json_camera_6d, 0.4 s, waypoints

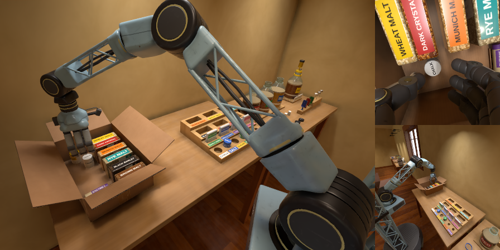R -431 86 824, 0 83 55, 42 50 -76, 40, tips 0 -32 176, 30 31 178, 0 31 178, -30 30 178. Base. Camera 667, 5 -84 -54
{"arm": {"position": [-0.431, 0.086, 0.824], "rotation": [0.908, -0.232, 0.349, 0.420, 0.503, -0.755], "gripper": 0.040, "thumb": [0.000, -0.032, 0.176], "index": [0.030, 0.031, 0.178], "middle": [0.000, 0.031, 0.178], "ring": [-0.030, 0.030, 0.178]}, "base": [0.000, 0.000, 0.000]}

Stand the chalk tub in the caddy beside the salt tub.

{"arm": {"position": [-0.450, 0.112, 0.842], "rotation": [0.928, -0.167, 0.333, 0.370, 0.517, -0.772], "gripper": 0.041, "thumb": [0.000, -0.033, 0.176], "index": [0.030, 0.030, 0.177], "middle": [0.000, 0.030, 0.178], "ring": [-0.030, 0.031, 0.178]}, "base": [0.000, 0.000, 0.000]}
